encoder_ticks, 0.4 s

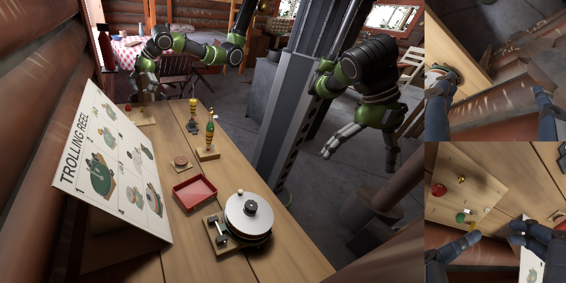R joints 3 10 98 -18 -70 -115, 632 -236 981, 31 29 -90, -54 84 8, 41, tips 0 -29 130, 12 29 131, -12 28 131. L joints 35 -11 133 -43 -106 -96, 308 471 1034, 21 17 -96, -66 75 -1, 126, tips 0 75 145, 12 -74 147, -12 -74 147. Torso joints 736. Base. Camera 826 556 1318, -48 -65 -59, -83 54 9
2080,2167,3164,1847,1247,736,41,0,-29,130,12,29,131,-12,28,131,2445,1922,3558,1557,841,957,126,0,75,145,12,-74,147,-12,-74,147,736,0,0,2048

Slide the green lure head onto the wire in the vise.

2116,2331,2887,1815,1337,850,41,0,-30,130,12,29,131,-12,28,131,2445,1922,3558,1557,841,957,126,0,75,145,12,-74,147,-12,-74,147,736,0,0,2048
